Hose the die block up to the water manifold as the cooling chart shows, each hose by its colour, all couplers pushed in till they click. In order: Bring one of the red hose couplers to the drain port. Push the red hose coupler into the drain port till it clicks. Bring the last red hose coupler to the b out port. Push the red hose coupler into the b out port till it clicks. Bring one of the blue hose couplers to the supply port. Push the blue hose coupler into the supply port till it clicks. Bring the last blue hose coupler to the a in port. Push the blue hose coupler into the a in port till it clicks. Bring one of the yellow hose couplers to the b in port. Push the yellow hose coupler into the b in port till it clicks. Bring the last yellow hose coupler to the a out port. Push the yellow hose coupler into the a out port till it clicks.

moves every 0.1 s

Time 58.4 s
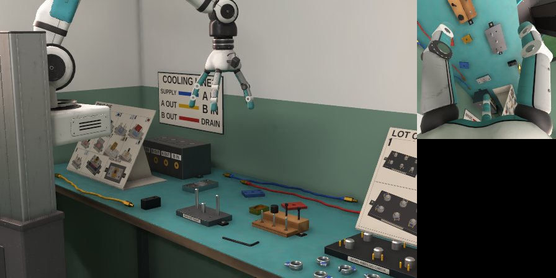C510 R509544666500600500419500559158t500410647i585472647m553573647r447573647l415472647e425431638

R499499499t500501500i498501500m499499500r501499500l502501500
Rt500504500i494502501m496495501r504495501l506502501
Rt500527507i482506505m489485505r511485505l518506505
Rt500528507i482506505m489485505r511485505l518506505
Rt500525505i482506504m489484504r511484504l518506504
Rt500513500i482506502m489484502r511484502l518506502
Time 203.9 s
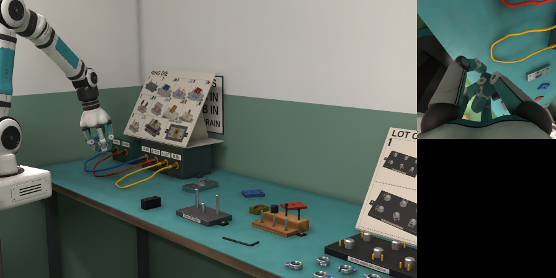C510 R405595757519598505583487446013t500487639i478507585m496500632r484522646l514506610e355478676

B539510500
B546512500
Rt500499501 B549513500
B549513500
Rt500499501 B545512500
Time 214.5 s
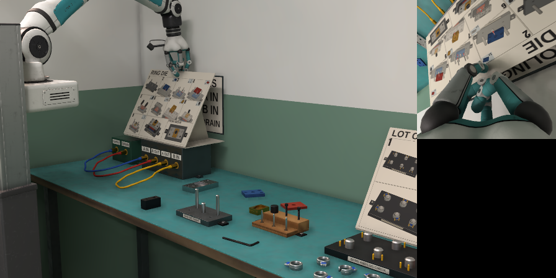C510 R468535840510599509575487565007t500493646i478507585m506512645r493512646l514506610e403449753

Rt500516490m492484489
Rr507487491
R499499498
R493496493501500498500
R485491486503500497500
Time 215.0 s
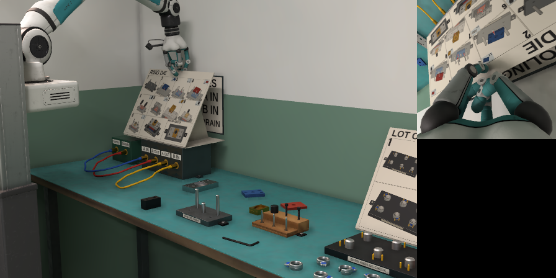C510 R466534838511599509574485565006t500493646i478507585m506512645r493512646l514506610e402447752

R478487479504500496500
R474486475504500496500
R472488474504500495500
R472490474504500495500
R472489474503500496500
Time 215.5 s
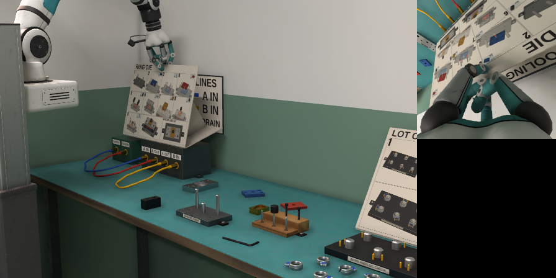C510 R452527826519597517573475564004t500494646i478507585m506510644r493510644l514506610e389430737

R474487476503500497500
R482481483502500498500
R491476490501500499500
R497483496
hold
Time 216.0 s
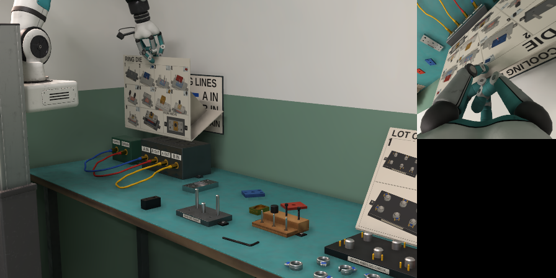C510 R445519820522596519572471563002t500494646i478507585m506509644r493509644l514506610e381423727

R501498499
hold
R500497498
R500497498501500499500
B498498500
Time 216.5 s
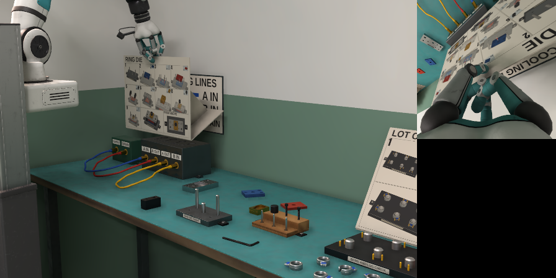C510 R445519820522596519572471563002t500494646i478507585m506509644r493509644l514506610e381423727

B494491500
B487482500
B481473500
B475466500
R500498497 B471459500
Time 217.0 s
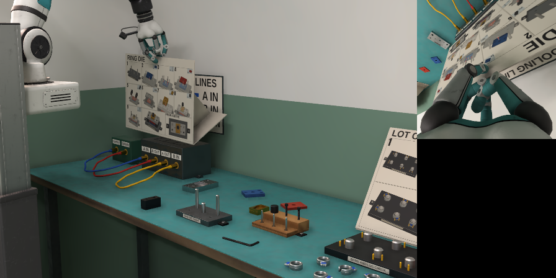C510 R450519804522596519572471563002t500494646i478507585m506509644r493509644l514506610e385422714

B468455500
B466453501
B466453501
B468455500
B471459500
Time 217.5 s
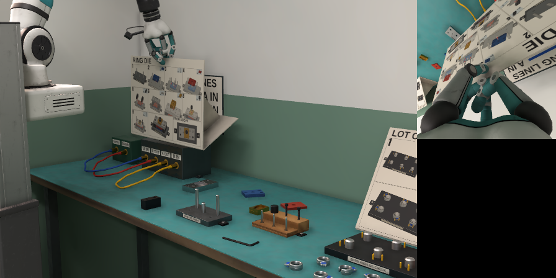C510 R459519775522596519572471563002t500494646i478507585m506509644r493509644l514506610e394423685

B474464500
B479471500
B485479500
B492489500
hold
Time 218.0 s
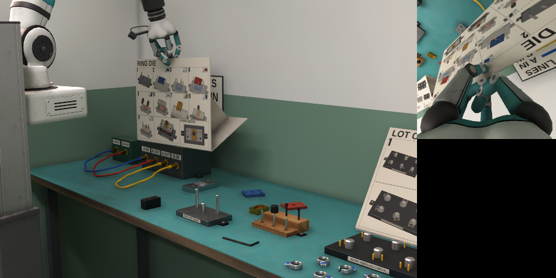C510 R464519761522596519572471563002t500494646i478507585m506509644r493509644l514506610e400423669

hold
hold
hold
hold
R490499496
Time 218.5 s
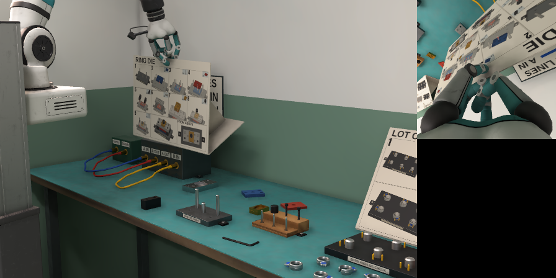C510 R463519762522596519572471563002t500494646i478507585m506509644r493509644l514506610e399423669

R479501496
R467501495
R460502494
R456503494
R456503494
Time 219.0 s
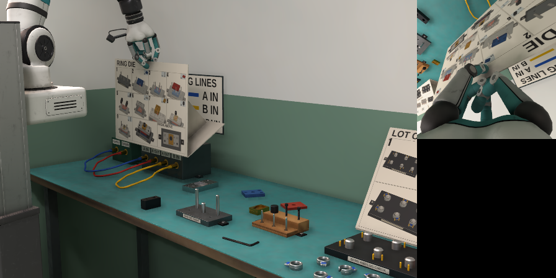C510 R444521760522595519572470563002t500494646i478507585m506509644r493509644l514506610e392419664

R457502494
R457502494
R456503494
R456503493
R456502493
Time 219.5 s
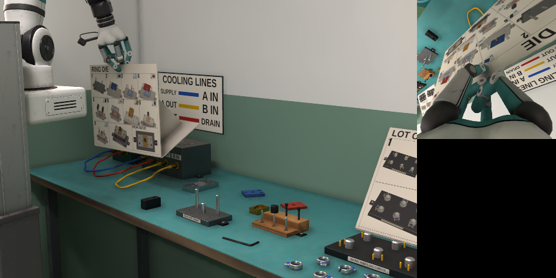C510 R420524757523595519572470563002t500494646i478507585m506509644r493509644l514506610e385417657

R457502494501501500500
R457503494
R456503494
R456502494
R457503493
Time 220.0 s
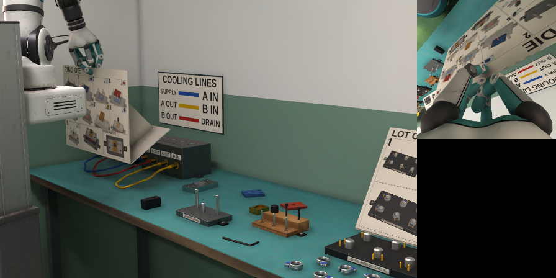C510 R396526755523595520572470562002t500494646i478507585m506509644r493509644l514506610e381416653

R457503493
R456503493
R456503494
R457503494
R457503494
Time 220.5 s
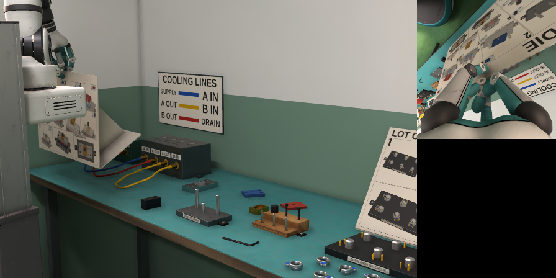C510 R373528752523595520572469562002t500494646i478507585m506509644r493509644l514506610e378416653

R457502494
R457502494
R457504494
R460511495
R466519496
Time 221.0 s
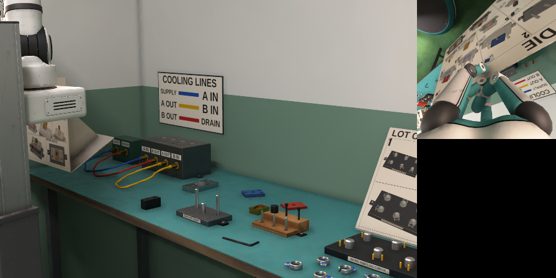C510 R350533749523595520572469562002t500494646i478507585m506509644r493509644l514506610e372417658

R479530496
R491538497
R498542498
R501543499501500500500
R501542499
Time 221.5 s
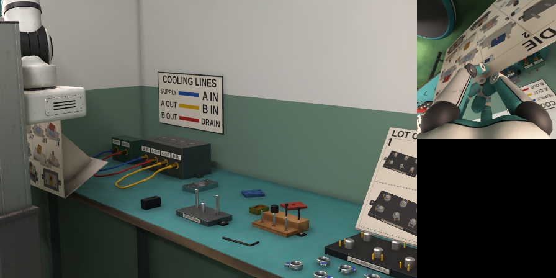C510 R346555749523595520572469562002t500494646i478507585m506509644r493509644l514506610e365422670

R501540499
R501533499
R501523498
R500511498
hold
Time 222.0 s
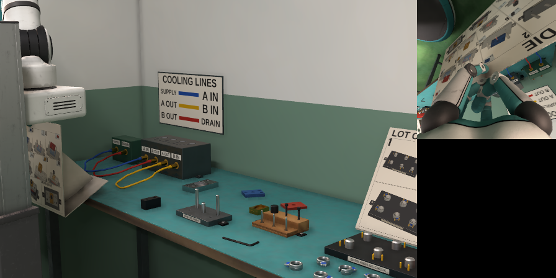C510 R345568748523595520572469562002t500494646i478507585m506509644r494509644l514506610e360428680

R501498499
hold
hold
hold
R509495506499500501500
R517492513498500503500
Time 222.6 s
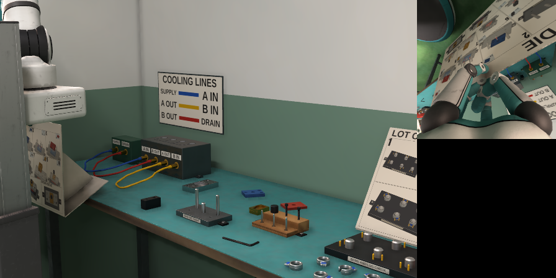C510 R347568749523595519572470562002t500494646i478507585m506509644r493509644l514506610e361428680

R523491517498500504500
R524492518497500503500
R525494519497500503500
R525495520497500503500
R525497520497500503500
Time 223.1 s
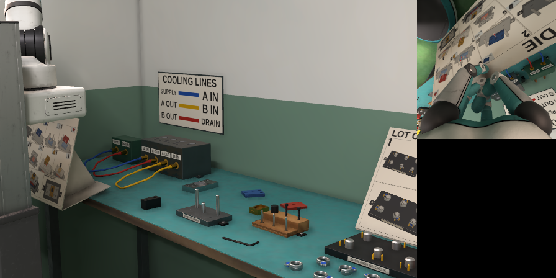C510 R359564760516598513574479564004t500494646i478507585m506510644r494510645l514506610e368428684

R525499519498500503500
R525500519498500503500
R525500520499500502500
R525500520
R525499519
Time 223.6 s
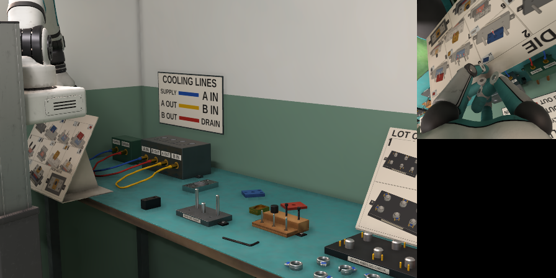C510 R372565771510599509575487565006t500494646i478507585m506512645r493512646l514506610e374432691

R525499518
R525499519501500499500
R525499519
R524499519
R522501517
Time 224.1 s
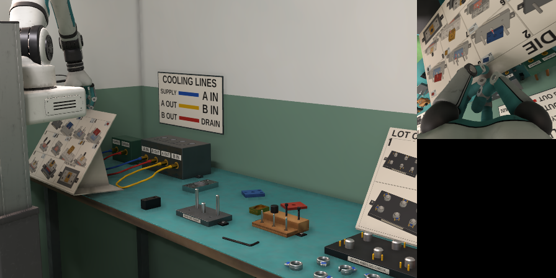C510 R384564782509599509575487565008t500495645i478507585m506515646r493515646l514506610e380437697

R518502514m492481487r507484490
R511503508t500512492m492479486r507482489
hold
hold
hold
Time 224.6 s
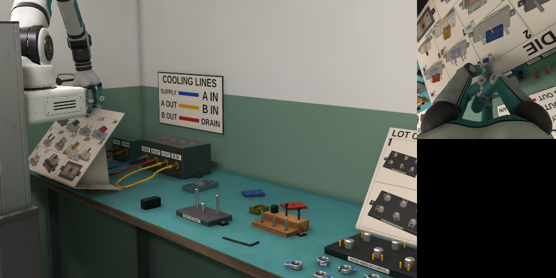C510 R389564786509599508575488565011t500495644i478507585m506517647r493517647l514506610e382439700

R506503504
R511503508
R514503511
R515502511
R514502511
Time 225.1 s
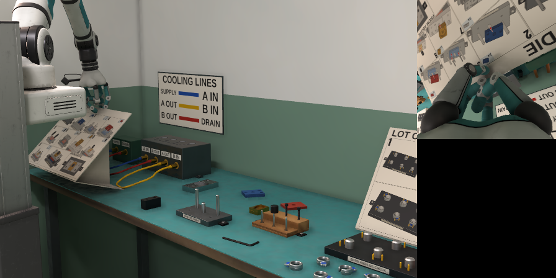C510 R394564790508599507575489565014t500496644i478507585m506519648r493519648l514506610e384442703

R512501509
R508500505
hold
hold
hold
R506500504
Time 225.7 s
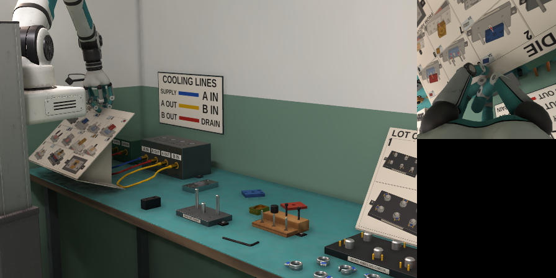C510 R397564792508599507576489564015t500496643i478507585m506520648r492520648l514506610e386443704

R512500509
R514500510
R512500509
R507500505
hold
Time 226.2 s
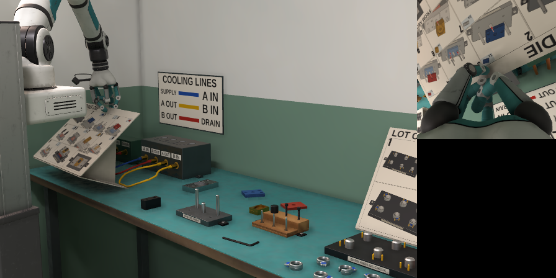C510 R402565796508599507576490564016t500496643i478507585m506521648r492520649l514506610e388447707

hold
R493497494501499499500
R485496487499499502500
R480496482500500501500
R478497480501500499500
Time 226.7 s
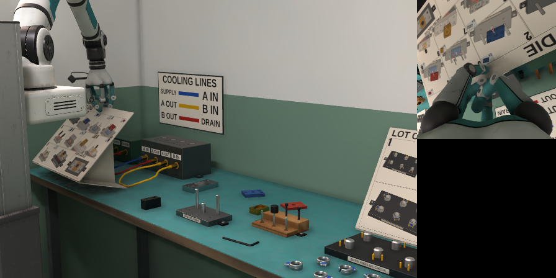C510 R397564792504600504576495564010t500495644i478507585m505516647r492515647l514506610e387444705

R477499479503499497500
R477500479504499496500
R479500480504499495500t500514491m493482488r508486490
R483499484503500496500t500515490m492485489
R489502489502500498500
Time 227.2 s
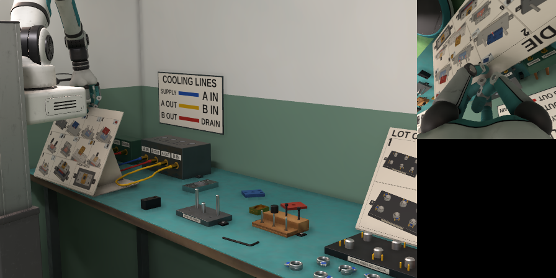C510 R386563783509599508575488564005t500495645i478507585m506512645r494512645l514506610e381437698

R494504494t500512492m491484488r506486491
hold
hold
R503503500500500498500
R507502503501500498500
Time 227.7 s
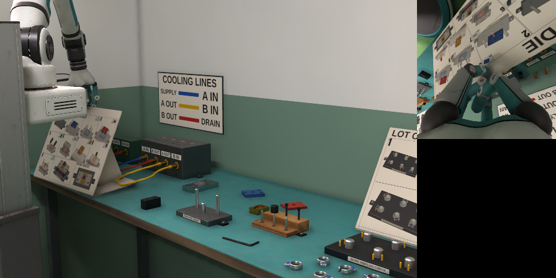C510 R386563783510599509575486565005t500496644i478507585m506512645r493513646l514506610e380437697

R508503505501501499500
R507503504
R504502502
hold
R500499498
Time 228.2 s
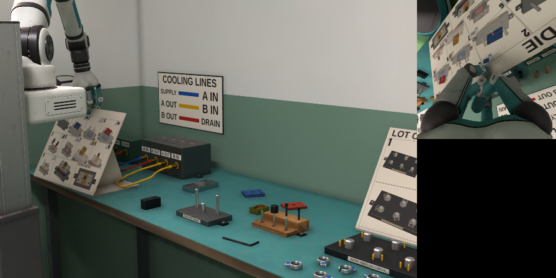C510 R388565785510599509575486565006t500496644i478507585m506513645r493513646l514506610e381439699

hold
Rt500494502m501500498r498502499
Rt500488501m505506500r495506500
Rt500487502m507509502r493509502
Rt500486502m510514506r490515506
R500498498500500500500t500486501m510515505r490515505
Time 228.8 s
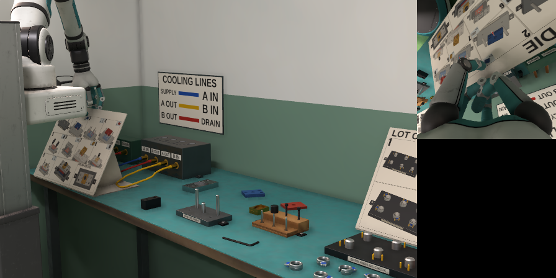C510 R388565785511599510575485564029t500483646i478507585m512521647r487522648l514506610e381438699

R500499498t500486501m511515505r489515504
Rt500487500m512514503r488514503
Rt500494499m513514502r487514502
Rm513514501r487514501
Rt500500499m512515500r488515499
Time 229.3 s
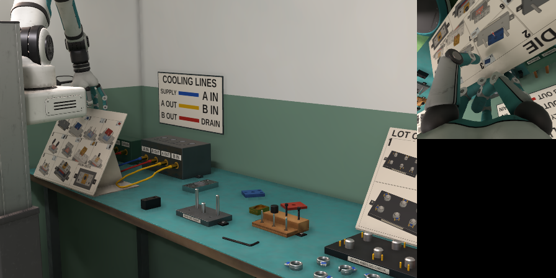C510 R388565785511599509575486564076t500468646i478507585m530543653r469544653l514506610e381438699

Rt500499500m512515499r488515498
R501499499t500498501m512515497r488515497
Rt500498501m512515496r489515496
R500497499m511515495r490514495
R500485498m509512496r492511496
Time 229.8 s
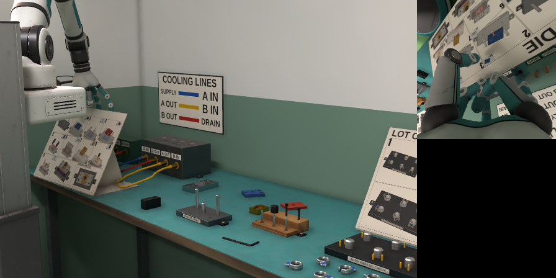C510 R389565785511599509575486564111t500466646i478507585m546563650r454563650l514506610e381439699

R498472497m506508497
R490465489499499501500r497504499
R479465480497498503500
R467476471496498504500
R458490464495498505500
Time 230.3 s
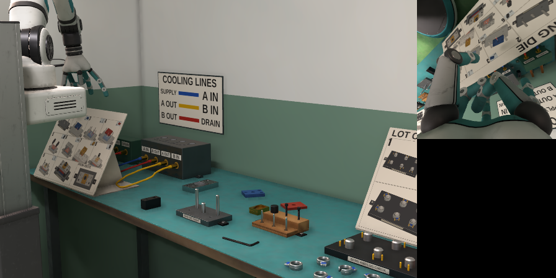C510 R382550780508599508574489566127t500465647i478507585m553573647r447573647l514506610e379430689

R454504463495497505500t500502499
R456514467496497505500
R461529477497499504500
R467543486498500502500
R471551492
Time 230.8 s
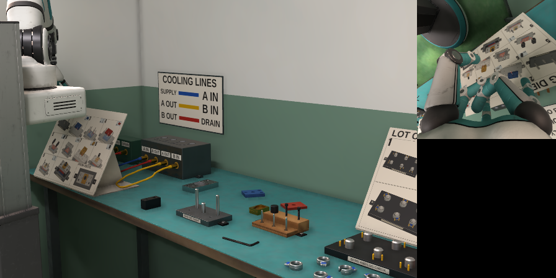C510 R359558764501600501573499569126t500467646i478507585m553573647r447573647l514506610e371430688

R473553494
R474553495500500501500
R475552495
R475552495
R475553495
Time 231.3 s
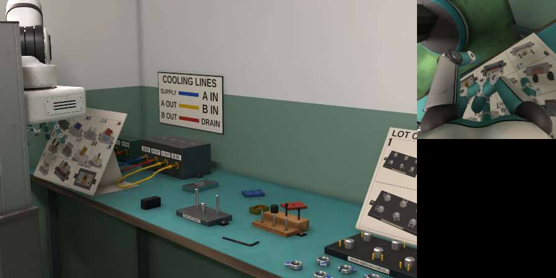C510 R344590761501600499572500569126t500467646i478507585m553573647r447573647l514506610e361445703

R481554498
R489552501
R499543503
R504530503
R504515502
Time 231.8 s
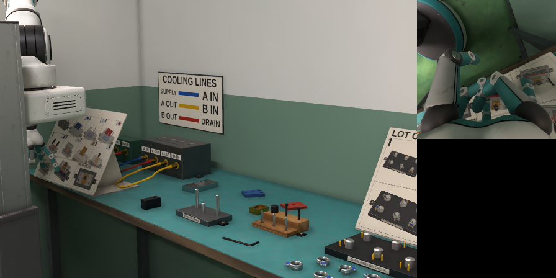C510 R339615762500600499572500569126t500467646i478507585m553573647r447573647l514506610e355464714

R502504500
hold
hold
hold
R506499505
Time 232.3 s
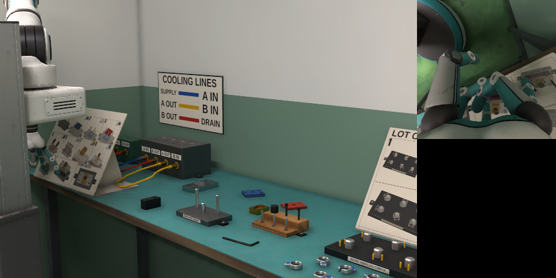C510 R339616763500600500572500569126t500467646i478507585m553573647r447573647l514506610e355465715

R511499510
R514499513
R514499513500501500500
R515500514m499503499r501504498
R515500513m499505499r501507497
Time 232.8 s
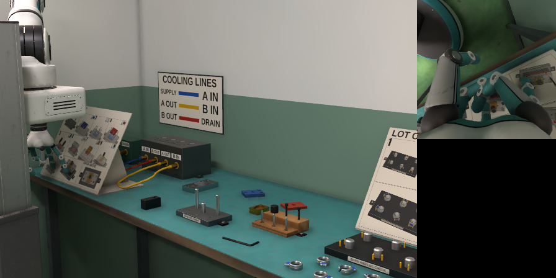C510 R346616770500600500573500568124t500467646i478507585m553571647r447570647l514506610e360467717

R515500513m499506498r501509496
R513499511500501500500m498507498r500511496
R508499507m498505499r499510496
hold
hold
hold
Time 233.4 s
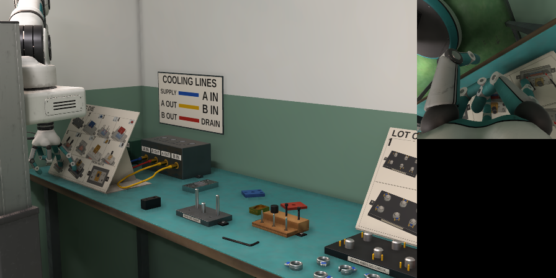C510 R350616774500600500574500567129t500467646i478507585m551576646r448577645l514506610e363469719

R507499505
R513499511
R516500515500501501500
R517500516
R517500515m503495500r499492504
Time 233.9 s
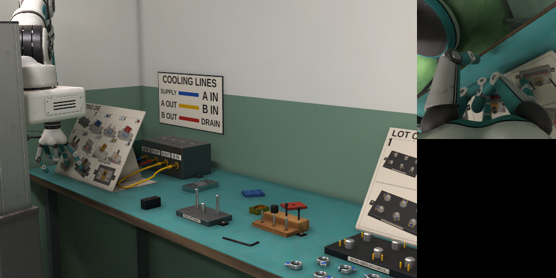C510 R356616780500600500575500567129t500467646i478507585m551576647r447578644l514506610e367471721

R515500513500500500500m505493500r497490504
R509500507m508493499r496489504
R503501502m507501497r500494502
R501501500m505511496r503502500
Rm499517496r507510497
